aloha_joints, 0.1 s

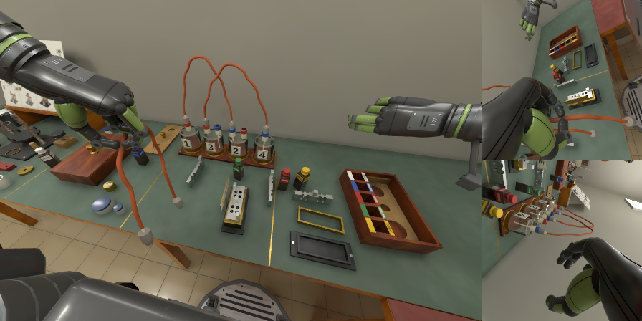R joints 110 74 -97 110 126 -33 -101, 527 -222 287, 88 19 -43, -21 98 2, 53, tips 15 13 125, 24 81 125, 6 81 125, -10 40 66, -21 39 60. L joints 108 81 -56 122 133 -93 -9, 264 255 328, 1 0 -100, -38 93 -1, 0, tips 18 -34 107, 19 -52 108, 7 -45 63, -10 -43 56, -22 -41 51. Torso joints 318. Base. Head 13 45. Camera 100 18 510, 69 15 -71, 22 -98 0
[1.876, 1.410, -0.970, 2.134, 2.325, -1.617, -0.165, 0.00, 0.018, -0.034, 0.107, 0.019, -0.052, 0.108, 0.007, -0.045, 0.063, -0.010, -0.043, 0.056, -0.022, -0.041, 0.051, 1.919, 1.290, -1.687, 1.927, 2.205, -0.572, -1.766, 0.55, 0.015, 0.013, 0.125, 0.024, 0.081, 0.125, 0.006, 0.081, 0.125, -0.010, 0.040, 0.066, -0.021, 0.039, 0.060, 0.318, 0.000, 0.000, 0.000, 0.219, 0.785]

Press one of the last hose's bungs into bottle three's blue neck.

[1.971, 1.291, -0.924, 2.001, 2.360, -1.743, -0.077, 0.00, 0.018, -0.039, 0.103, 0.020, -0.044, 0.104, 0.007, -0.045, 0.063, -0.010, -0.043, 0.056, -0.021, -0.041, 0.051, 1.918, 1.290, -1.687, 1.927, 2.205, -0.572, -1.766, 0.56, 0.015, 0.012, 0.125, 0.024, 0.081, 0.125, 0.007, 0.081, 0.125, -0.010, 0.041, 0.066, -0.021, 0.039, 0.059, 0.318, 0.000, 0.000, 0.000, 0.216, 0.785]
